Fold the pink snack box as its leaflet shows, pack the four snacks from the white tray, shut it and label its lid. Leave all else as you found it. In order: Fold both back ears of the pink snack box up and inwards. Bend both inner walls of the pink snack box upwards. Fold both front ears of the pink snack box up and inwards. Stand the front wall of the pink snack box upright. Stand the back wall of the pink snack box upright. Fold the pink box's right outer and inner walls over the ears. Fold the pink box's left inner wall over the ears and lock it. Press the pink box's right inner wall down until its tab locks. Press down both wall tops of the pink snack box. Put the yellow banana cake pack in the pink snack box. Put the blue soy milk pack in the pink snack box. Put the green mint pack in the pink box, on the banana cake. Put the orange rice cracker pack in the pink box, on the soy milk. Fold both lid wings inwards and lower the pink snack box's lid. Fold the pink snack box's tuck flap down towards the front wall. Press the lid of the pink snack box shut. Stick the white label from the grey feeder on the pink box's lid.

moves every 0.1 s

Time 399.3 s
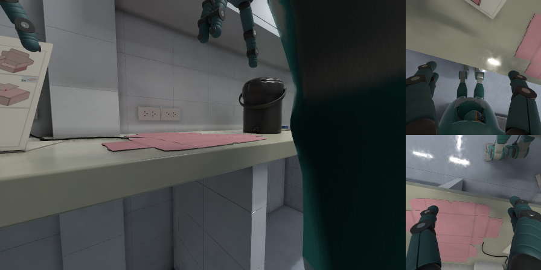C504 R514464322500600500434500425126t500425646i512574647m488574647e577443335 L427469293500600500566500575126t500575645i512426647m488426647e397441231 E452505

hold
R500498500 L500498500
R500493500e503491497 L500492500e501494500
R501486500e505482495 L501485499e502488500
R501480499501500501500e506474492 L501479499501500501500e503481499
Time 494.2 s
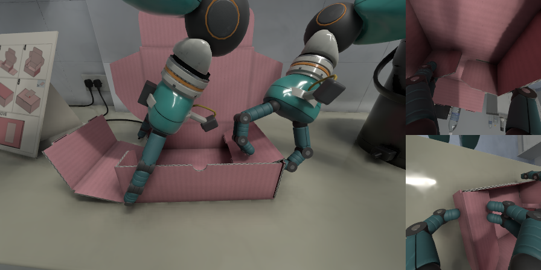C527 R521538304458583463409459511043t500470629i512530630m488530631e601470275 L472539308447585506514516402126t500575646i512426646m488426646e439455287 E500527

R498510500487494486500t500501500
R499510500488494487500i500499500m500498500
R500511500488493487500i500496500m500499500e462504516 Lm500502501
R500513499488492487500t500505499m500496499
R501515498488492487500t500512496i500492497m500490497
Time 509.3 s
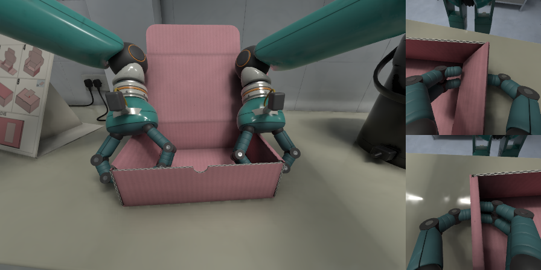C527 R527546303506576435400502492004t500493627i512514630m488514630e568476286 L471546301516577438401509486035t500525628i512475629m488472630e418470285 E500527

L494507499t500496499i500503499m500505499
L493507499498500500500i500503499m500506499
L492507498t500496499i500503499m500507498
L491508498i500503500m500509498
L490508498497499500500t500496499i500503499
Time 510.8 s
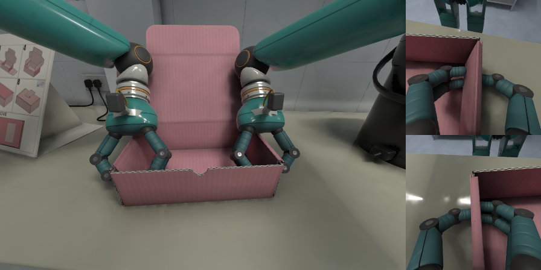C527 R526546303506576435400501492004t500493627i512514630m488514630e567476287 L469546300507577437400502492018t500516627i512482629m488478631e420470286 E500527

L493508497494499500500t500492496i500509496m500513495
L493508497494501501500t500491496i500510496m500513495
L493508498493502502500t500491495m500513494
L493507498493501503500t500490495i500510495m500513494
L493507498493501502500t500490495i500511495m500512494
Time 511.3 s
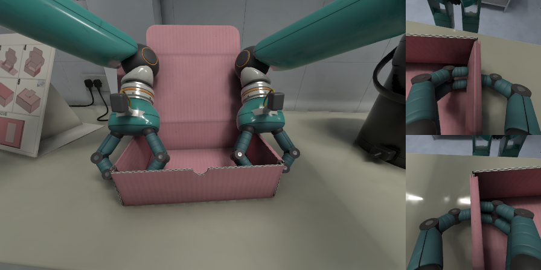C527 R527546303506576435400502492004t500493627i512514630m488514630e567476287 L468546300501577436400497496011t500512626i512485629m488484630e423470286 E500527

L494507498t500490495i500511495m500512494
Lt500489495i500511495m500512495
Lt500489494i500511495m500511495
Lt500488493i500512494m500511495
Lt500487492i500513493m500512494
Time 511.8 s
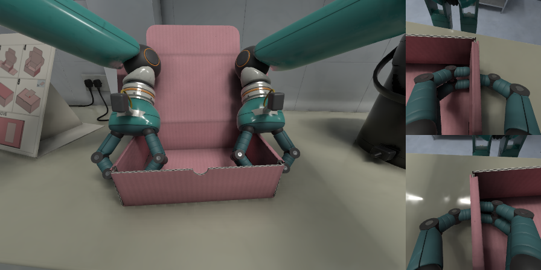C527 R527546303506576435400502492004t500493627i512514630m488514630e567476287 L468546300498576435400496498005t500510626i512488629m488488629e425470287 E500527

Lt500486492i500513493
Lt500486491i500514492m500513493
L497506498
L499504498
Rt500507495i500492496m500492496 L499503498495498499500
Rt500501500i500499500m500499500
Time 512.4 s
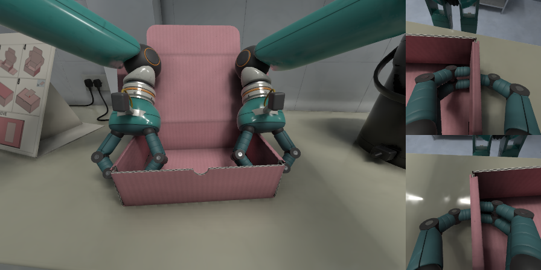C527 R527546303506575435400502492004t500493627i512514630m488514630e568476287 L468546300498576435400495497004t500510627i512489630m488489630e425470286 E500527

Rt500498500i500501500m500501500
Rt500497500i500503500m500503500
Rt500496500i500504500m500504500
Rt500489501i500508500m500508500
Rt500486503i500511500m500511500
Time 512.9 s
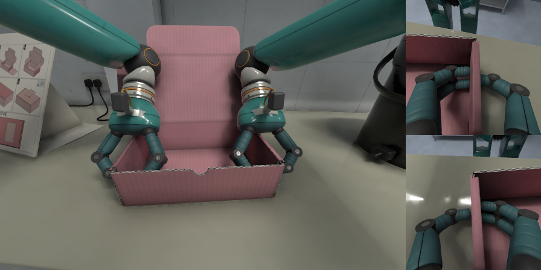C527 R527546303507575434400502492018t500485628i512520630m488521631e567476287 L468546300499576435400496497004t500510627i512489630m488489630e425470286 E500527

Ri500507500m500507500
Rt500493501i500502500m500502500
hold
Rm500498500
Ri500499500
R498499498502499500500
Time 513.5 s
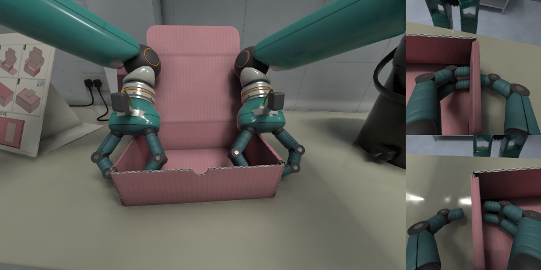C527 R527546303507575434400502492032t500475629i512524630m488524631e567476287 L468546300499576435400496497004t500510627i512489630m488489630e425470286 E500527

R497486501512499503500
R496471504520500505500e534457495
R494459504526500504500 L499504498
R489457499529500504500
R478466488525500506500t500503498i500497499m500497498 Lt500485490m500512494
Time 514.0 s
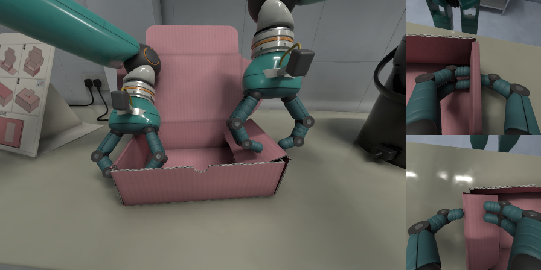C527 R524530304502595470400500491032t500475630i512524630m488524631e584454282 L468545300499575434400496496004t500510627i512489630m488489630e425471286 E500527

R468477479521499509500t500508497i500494498m500493497
R462485478519498509500
R459488480519498510500t500506498i500495498e493481498
R457493483519499510500t500500502i500497502m500497502
R456497487518499509500t500500503i500497502m500498502
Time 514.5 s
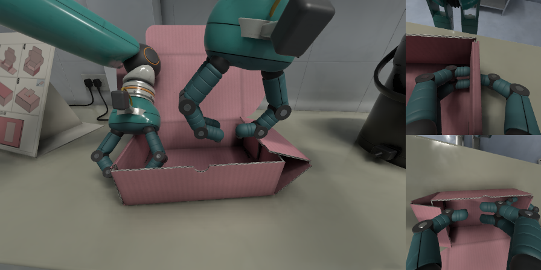C527 R503522294486599509402487486017t500483627i512518629m488517629e583442280 L468545300499575434400496496004t500510627i512489630m488489630e425470287 E500527

R455501491518498509500t500500503i500497502m500497502
R454505494519498509500t500503501i500496501m500496501
R455508497520499510500t500504500i500495500m500495500
R456510500520499510500t500504500i500495500m500495500
R456514502519498509500t500504500i500495500m500495500
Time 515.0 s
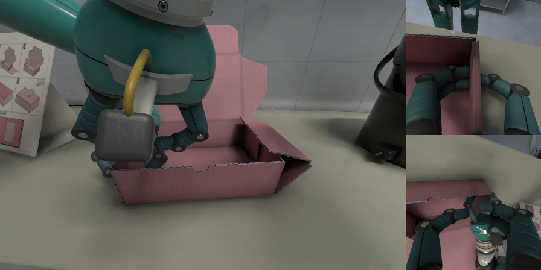C527 R478524291469585542406477476009t500485630i512512631m488512631e564445285 L468545300499575434400496496004t500510627i512489630m488489630e425470287 E500527

R460515508518499508500t500504500i500495500m500495500
R476512523511500505500t500504500i500495500m500495500e481518503
R492509533504500502500t500504500i500495500m500495500e500508501
R500505524t500504500i500496500m500496500e506503500
Rt500504500
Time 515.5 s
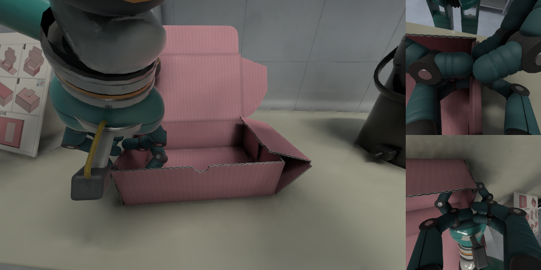C527 R466529301461574555408474471000t500491630i512506631m488505631e555454287 L468545300499575434400496496004t500510627i512489630m488489630e425471286 E500527

R500501502t500502498i500498499m500498499
Rt500501498i500498498
R500503501t500502498i500496498m500497498
R501507501m500497499
R502512501 Lt500489493i500510494m500508496
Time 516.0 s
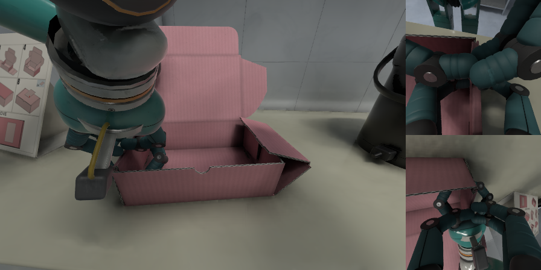C527 R466529301461574555408473470000t500494628i512504629m488503630e555454287 L468546300499575434400496496004t500510627i512488630m488489630e425471286 E500527

R502514501 Lt500497498i500503498m500503499
R503516500 Lt500501500i500499500m500499500
hold
Lt500501500
R504514499
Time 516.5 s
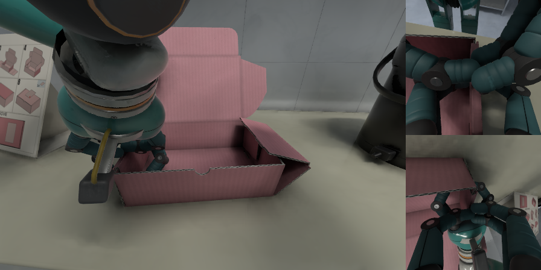C527 R466531302460573555408473470000t500494628i512504626m488503630e555456287 L468546300499575434400496497007t500511627i512487631m488487631e426471287 E500527

hold
hold
hold
R504514499 Li500501499
R504515499
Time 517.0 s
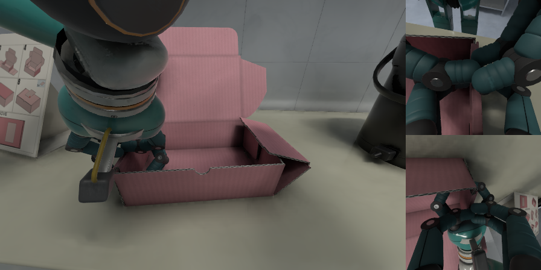C527 R466530302460574555408473471000t500494628i512504626m488503630e555456287 L468546300499575433400496497008t500512627i512487630m488487631e426471287 E500527

R504516499 Lt500499499m500501499
R504517499
hold
hold
Lt500499501i500502499m500502499
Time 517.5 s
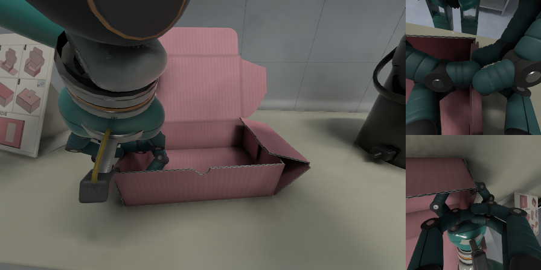C527 R466531302460574555408473471000t500494628i512504625m488503630e555456287 L468546300499574433400496497008t500512627i512487630m488487630e426471287 E500527

Lt500493497i500508496m500507496
Lt500487492i500513493m500513493
Lt500485490i500514492m500514492
Lt500485490i500514492
L497505499501499499500
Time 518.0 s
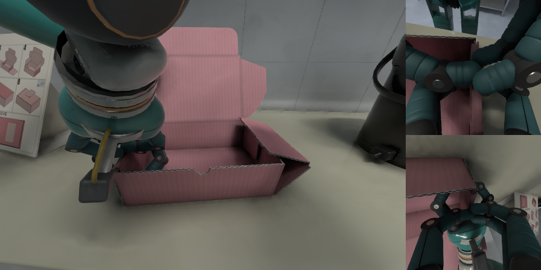C527 R466531302460574555408473471000t500494628i512504625m488503630e555456287 L468546300499575434400496497005t500510627i512488630m488489630e425471287 E500527

L497507499504499500500m500514492
L497508499506499500500e493492499
L498509500506500500500e493492499
L498509500504500500500
Rt500502499m500498499
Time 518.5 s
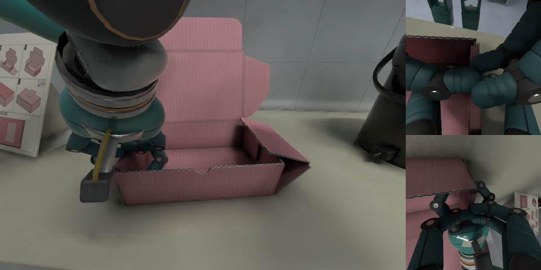C527 R466531302461574555408473471000t500494628i512504625m488503630e555456287 L468546300500581441400496495005t500510627i512488629m488489630e422467286 E500527

Rt500503499i500496504
Rt500503498m500497498
R505515499t500503498
R503509498t500504498i500495503
R502503499t500504498m500496498
R504502499
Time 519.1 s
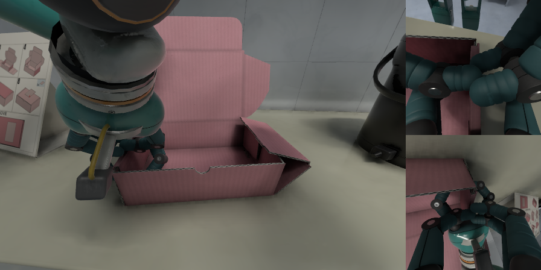C527 R466530302461574555408473471000t500495628i512503627m488502629e555455287 L468546300500580441400496495005t500510627i512488629m488489630e422467286 E500527

R507504500t500504497i500495500
R507508501t500505496i500494498m500495497
R507513501t500505496i500493497
R506515501t500505497i500492497
R506516501t500505497i500491497m500494497
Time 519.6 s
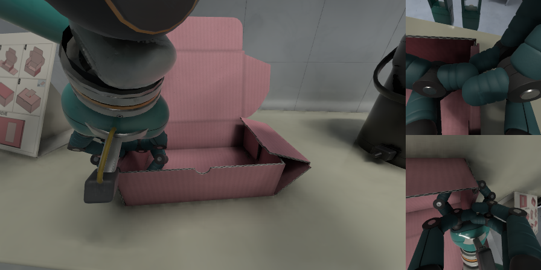C527 R467530302460573555409473470000t500496627i512506628m488502629e556456287 L468546300500581441400496495005t500510627i512488629m488489630e422467286 E500527

R506517501t500506496i500490497
R506518500m500494496
R506518500t500506496m500493496
R507518500i500489499
Rt500506496i500489499m500493496
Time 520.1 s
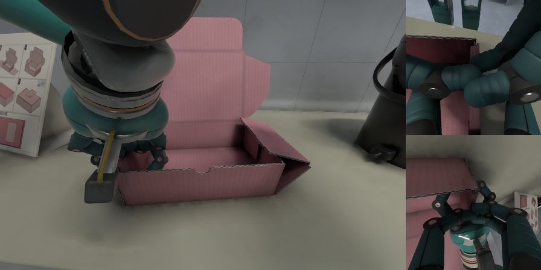C527 R467531302460573555409472470000t500497627i512506627m488502629e556457287 L468546300500581441400496495005t500510627i512488629m488488630e422467286 E500527

Rt500506495i500489498m500492495
Rt500507495i500488498
R507516500
R507511499t500507495i500488498m500491495e500501500
R507505499t500508494i500487497
R506500500m500491494
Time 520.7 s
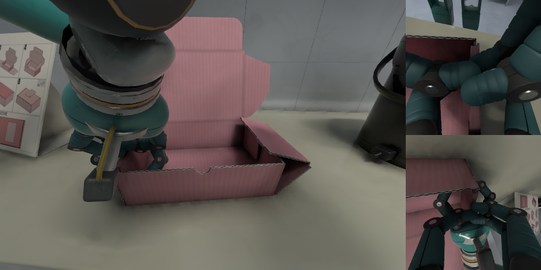C527 R467530301461574555408473471000t500498626i512506629m488502629e556455287 L468546300500581441400496495005t500510627i512488629m488488630e422467286 E500527

R504497501i500486494m500491494
R501496502t500505496i500494497m500494496 L498508500
R500500501t500504498i500495498m500495498
R500508501t500505497i500495497m500495497
R500514501t500507495i500494496m500494496
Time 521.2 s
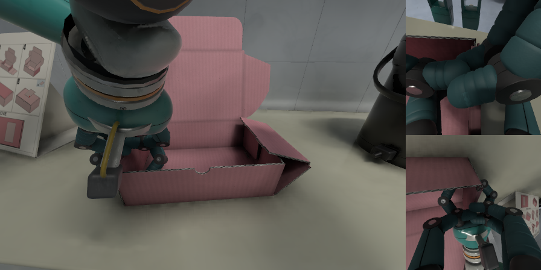C527 R468530301461574555408474471000t500497627i512501629m488502629e557455287 L468546300500581441400496495005t500510627i512488629m488489630e422466286 E500527

R499513501t500506496i500495497m500495496
R499511500t500508494i500493497m500493495
R500513500t500511492i500491495m500490493
R500515500t500512492i500491496m500489493
Rt500512492i500490496m500489493
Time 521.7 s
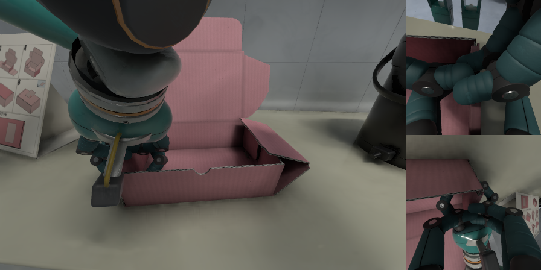C527 R468531302461573555408473470000t500498626i512500625m488501628e556457287 L468547300500581441400496495005t500510627i512488629m488488630e422467286 E500527

Rm500489493
Ri500491498m500490494
Rt500510493i500492498
hold
Rt500510494
hold
hold
Rm500491494
Rt500509494
hold
hold
Rt500510493
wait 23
L498506500t500490494i500510496m500510495
L498504500t500497499i500503499m500503499
R501515499 Lt500501500i500499500m500499500
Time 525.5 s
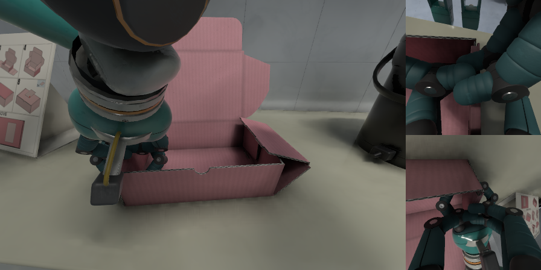C527 R467531302460574555408473471000t500499625i512500625m488500628e557456287 L468546300500581441400496495005t500510627i512488629m488488630e422467286 E500527

Li500499500m500499500
R501516499 Li500501500m500501500
R501517499m500490493 Li500501500m500501500
Lt500499500
Ri500491498 Li500502500
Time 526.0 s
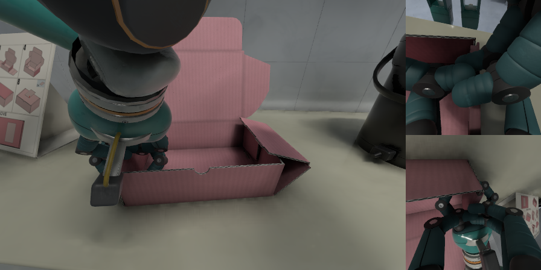C527 R467531302460573555408473470000t500499625i512500624m488500628e557457287 L468547300500581441400496495007t500511627i512487629m488487630e422467286 E500527

Rt500511493 Lm500502500
hold
Lm500502499
Rt500510494 Lm500502499
Rt500509494i500492499m500491494
Li500503499m500503499
hold
Lt500499499
hold
Lt500498499
hold
Lt500498500
hold
Li500503499m500503499
hold
hold
hold
hold
hold
Lt500498499m500504498
Li500504499
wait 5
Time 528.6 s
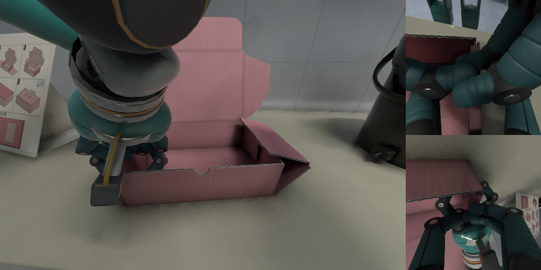C527 R467532302460574555408472470000t500499625i512500624m488500628e557457287 L468547300500581441400496495006t500511627i512488629m488488630e422467286 E500527

Lm500504499
hold
hold
hold
hold
hold
hold
Lm500504498
hold
Li500504498
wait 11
R502503492 Lt500499501i500502500
R505490486499500499500e501488499 Lt500493497i500507497m500508496
R519480485498501504500t500505496i500496499m500495496e524484497 Lt500487492i500511494m500512493
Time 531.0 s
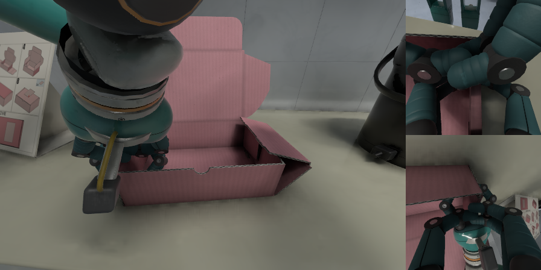C527 R469529298461575553408473471000t500499626i512500628m488500628e557454287 L468547300499581441400496496005t500511627i512488629m488488630e421467286 E500527

R538476487495502508500t500498501i500503501m500502500 Lt500485490i500513493m500514492
R548479489492502510500t500488504i500512503m500511502
R550483492491502511500t500493504i500507503m500507502 Lt500488493i500511495m500512494
R550485495491502511500t500488503i500512502m500511501 Lt500490494i500509496m500510495
R551486496492502510500t500496501i500504501m500505501e571491462
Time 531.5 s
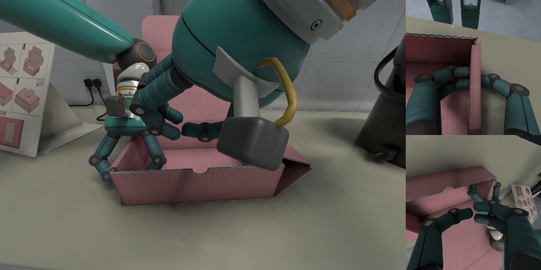C527 R493518293449573546414453479002t500490630i512509630m488509630e592449277 L468547300500581441400496495004t500510628i512489629m488489630e421466286 E500527

R552489498492502510500t500492500i500508500m500508500e566489453 L500503499
R552492501491502510500t500497500i500503500m500503500
R553494503491502510500t500494500i500507500m500506500 Lt500489493m500511494
R551496505492501510500t500497500i500503500m500503500
R539498506494501508500t500494500i500506500m500506500 Lt500488492i500510495
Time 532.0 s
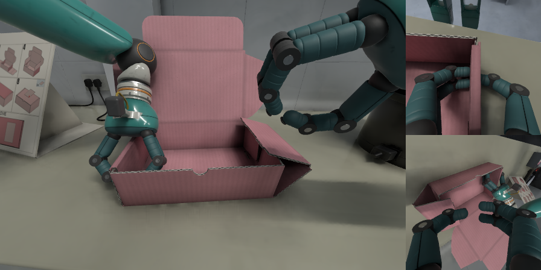C527 R521513294437569537424436490018t500482630i512517631m488517630e623443248 L468547300500581441400497495004t500510628i512489629m488489630e421467286 E500527

R527500506496501506500e509487476 Lt500486491i500512494m500513493
R522502505496501504500e504489484 Lt500485490i500513493m500514492
R521502506496501503500e506499486
R522504506496501504500t500497500i500503500m500503500
R527508508496501505500
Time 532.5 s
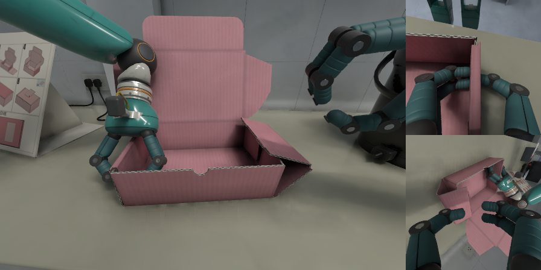C527 R534513297432565533430428497027t500477630i512521631m488521630e628441237 L468547300500581441400497495004t500510628i512488629m488489630e421467286 E500527

R530512510495501505500t500498500i500502500
R530515511495501506500t500497500i500503500m500503500
R525525515494502508500
R518538519493502509500t500497500i500503500m500503500
R501546519492501510500t500497500i500503500m500503500e498544523
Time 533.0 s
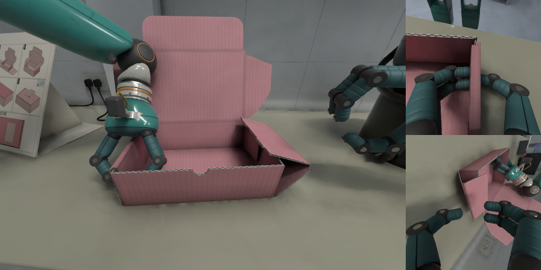C527 R548524304424558528441419507035t500473629i512525631m488525631e633455235 L468547300500581441400497495004t500510628i512488629m488489630e421467286 E500527

R488545515492502510500e496550522
R489529508495502506500e497534512 L500504500
hold
hold
R500501500
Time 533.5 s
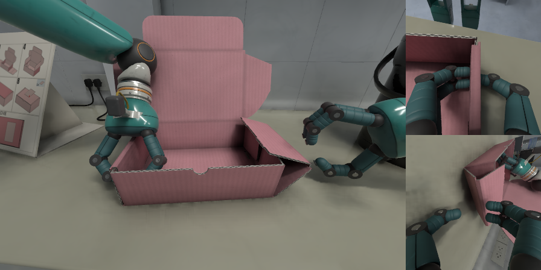C527 R544535309419552525450415514039t500471629i512528631m488528631e632469241 L468547300500581441400497495004t500510628i512489629m488489630e421467286 E500527

hold
hold
R491503497500496500500t500498500i500502500m500502500
R481505495500491500500e495512510
R479503496500489500500e493515512
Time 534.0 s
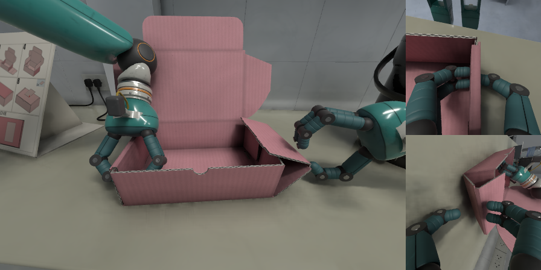C527 R539537307417552518448415510042t500470629i512529631m488529631e630471243 L468547300500581441400497495004t500510628i512489629m488489630e421467286 E500527

R481499497500488500500e492513513
R481494498500488499500e491509514
R481492498499488498500e490507515
R481490498499489499500
R482491498500491500500
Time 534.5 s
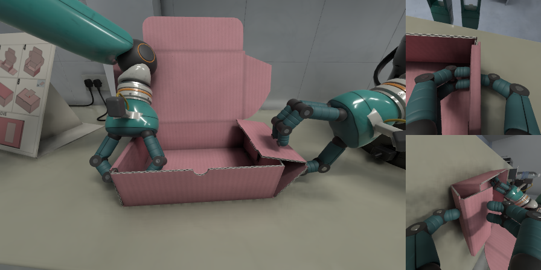C527 R529533305416554500446416499043t500469629i512529631m488529631e626476250 L468547300500581441400497495004t500510628i512489629m488489630e422467286 E500527

R484493498500492501500
R486496499500493502500
R488499499
R490500500499498499500
R492502501496499492500 Lt500485489m500514493
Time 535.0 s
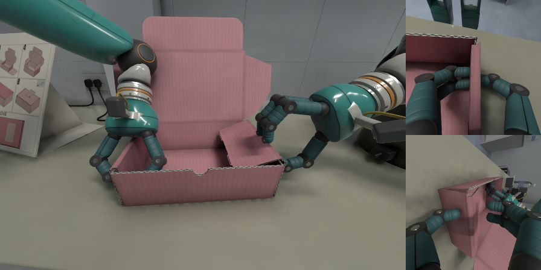C527 R523532304417555492445416495043t500469629i512529631m488529631e622478256 L468547300500581441400497495004t500510628i512489629m488489630e422467286 E500527

R494503502492499485500
R495504502491499482500e481475524
R495505502491499482500t500500501e477477525
R495506502490498481500
R496507501490496481500
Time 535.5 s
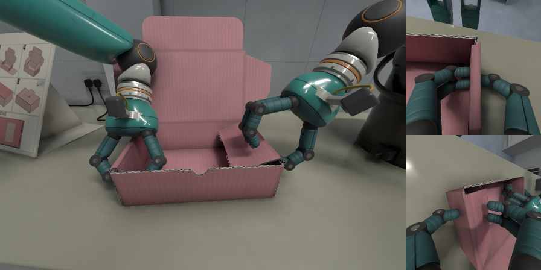C527 R521535304440577479420440505044t500469629i512529631m488529631e611467268 L468547300500581441400497495004t500510627i512489629m488489630e421467286 E500527

R496509501490495481500
R496509501490496482500t500501501
R497509501490495484500
R498510500490495485500t500502500i500499500m500499500
R499510499490495486500e466500517
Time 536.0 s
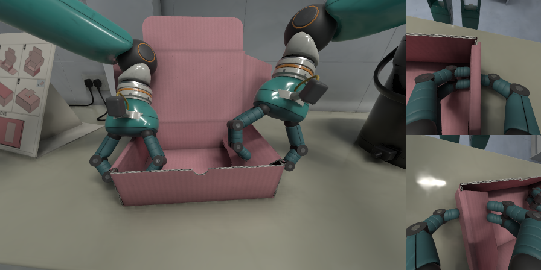C527 R521540304469586459405468505043t500469630i512529631m488530631e594465279 L468547300500581441400497495004t500510627i512489629m488489630e422467286 E500527

R499510499490494487500i500496500
R500512499490493486500t500507497i500495498m500495498
R501515499490493486500t500514494i500490496m500489496
R503514499493495490500t500519492i500486494m500484494
R503512499497497496500
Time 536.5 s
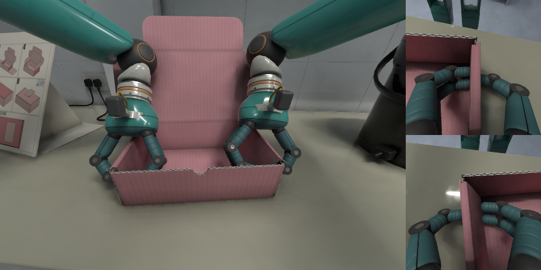C527 R523545303493583444400490498022t500479626i512517626m488519627e576469286 L468547300500581441400497495004t500510628i512489629m488489630e421467286 E500527

R502508500499499499500t500515495i500490497m500490497
R500505500t500513497i500493499m500493499
R499504500t500512497i500494499m500494500
R499504500t500512497i500493498m500494500
R499504499t500512497i500492498m500492499
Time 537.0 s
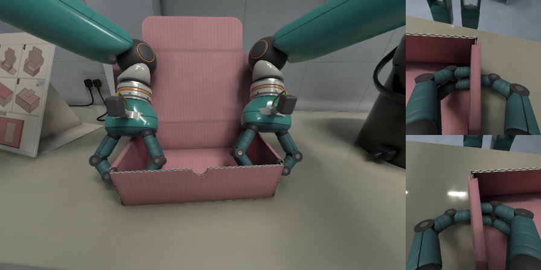C527 R525547303494583444400491498006t500488625i512511626m488511626e576470286 L467547300500581441400496495004t500510628i512489629m488489630e421467286 E500527

R500505499t500512497i500490497m500491497
R501506499499498497500i500489496m500490496
R502507498498496495500t500512496i500488495m500489495
R502507498498497496500i500488494m500489494
Ri500487493
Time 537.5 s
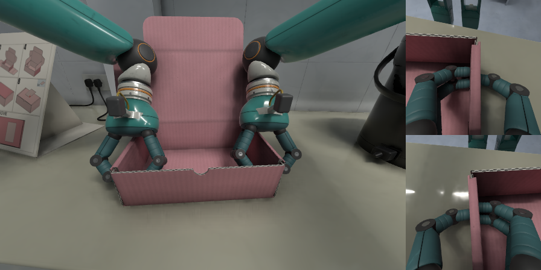C527 R526546303500582443400496494005t500489626i512511627m488511627e573470286 L468547300500581441400497495004t500510627i512489629m488489630e422467286 E500527

hold
hold
R502506497498497496500
R501505497496494493500t500511496m500488493 Lt500488491i500510495m500510495
R501505497497496495500 Lt500496498i500504499m500504499
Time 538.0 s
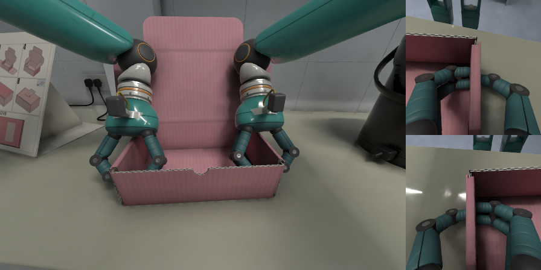C527 R526546303508580441401502489004t500488627i512510627m488510627e569471287 L468547300500581441400497495004t500510627i512489629m488489630e422467286 E500527

R502505498499498498500 Lt500501500i500499500m500499500
L500503499t500502500i500498500m500498500
Lt500503500i500496500m500496500
Rt500511496i500487491 Lt500504500i500495500m500496500
Lt500513503i500489501m500488500
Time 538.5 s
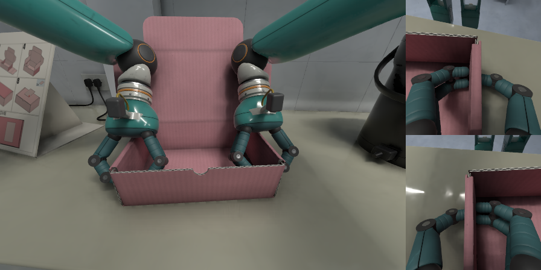C527 R526546303509580441401503489004t500488628i512510627m488510627e568470287 L468547300500581441400496495013t500515628i512484629m488485630e421467286 E500527

L500501500i500491501m500490500
Lt500508502
Lt500503500
hold
hold
Rt500510497i500486490m500488492 L500499500500500500500
